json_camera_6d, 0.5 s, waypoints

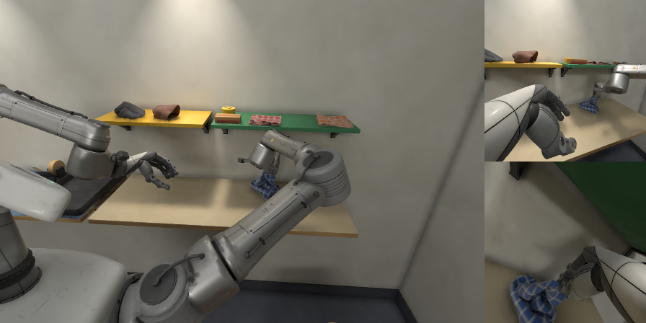R 118 42 1081, 13 68 72, 36 -71 60, 0, tips 19 51 133, 27 57 137, 6 48 132, -12 51 132. L -228 55 773, 64 63 44, -8 62 -78, 42, tips 14 -22 134, 25 -80 136, 6 -80 135, -11 -80 131. Base. Camera 622, 2 -91 -42
{"right": {"position": [0.118, 0.042, 1.081], "rotation": [-0.925, -0.176, 0.337, 0.356, -0.715, 0.602], "gripper": 0.000, "thumb": [0.019, 0.051, 0.133], "index": [0.027, 0.057, 0.137], "middle": [0.006, 0.048, 0.132], "ring": [-0.012, 0.051, 0.132]}, "left": {"position": [-0.228, 0.055, 0.773], "rotation": [0.762, -0.467, -0.450, -0.076, 0.625, -0.777], "gripper": 0.042, "thumb": [0.014, -0.022, 0.134], "index": [0.025, -0.080, 0.136], "middle": [0.006, -0.080, 0.135], "ring": [-0.011, -0.080, 0.131]}, "base": [0.000, 0.000, 0.000]}

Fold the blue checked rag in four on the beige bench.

{"right": {"position": [0.090, 0.055, 1.034], "rotation": [-0.938, -0.180, 0.295, 0.333, -0.699, 0.633], "gripper": 0.000, "thumb": [0.022, 0.083, 0.116], "index": [0.019, 0.033, 0.125], "middle": [0.005, 0.044, 0.129], "ring": [-0.012, 0.051, 0.132]}, "left": {"position": [-0.228, 0.055, 0.773], "rotation": [0.762, -0.467, -0.449, -0.076, 0.624, -0.778], "gripper": 0.042, "thumb": [0.014, -0.021, 0.134], "index": [0.024, -0.080, 0.136], "middle": [0.006, -0.080, 0.136], "ring": [-0.011, -0.080, 0.131]}, "base": [0.000, 0.000, 0.000]}
